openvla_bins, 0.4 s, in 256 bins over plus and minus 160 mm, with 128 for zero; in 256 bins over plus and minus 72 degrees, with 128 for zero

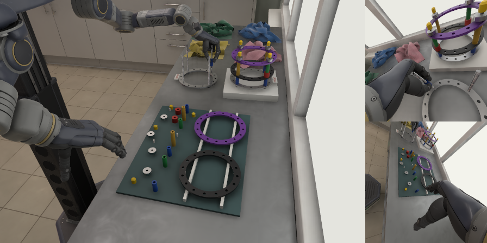R -196 86 590, 4 79 62, 76 -43 49, 96, tips 15 -12 123, 21 106 124, 4 106 125, -13 107 122, -28 104 102. L 135 -285 1263, 11 88 47, -95 23 -21, 6, tips 14 -35 124, 24 -53 125, 6 -58 125, -10 -41 59, -22 -41 54. Base. Camera 641, -4 -79 -62

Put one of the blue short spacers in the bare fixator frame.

128 128 128 128 128 128 255 128 128 128 128 128 128 128 128 128 128 128 128 128 128 128 129 148 143 124 129 127 0 128 128 128 128 128 128 128 128 128 128 128 128 128 128 128 128 128 128
